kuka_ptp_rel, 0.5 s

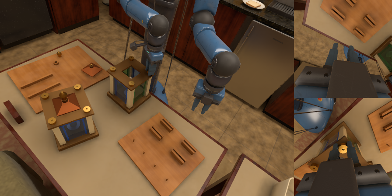R joints -49 15 85 0 -100 -83, 373 125 196, 0 0 -100, 74 67 0, 23. L joints 21 16 88 0 -104 -21, 502 379 220, 0 0 -100, 1 -100 0, 28. Torso joints 836. Base. Camera 992 279 765, -62 -14 -77, -37 92 13

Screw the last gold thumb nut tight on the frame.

R: PTP_REL {A1 0.03, A2 0.08, A3 -0.11, A4 0.23, A5 -0.14, A6 61.16}
R: GRIP(16.0)
L: PTP_REL {A1 0.02, A2 -0.06, A3 0.11, A4 0.01, A5 -0.04, A6 -0.02}
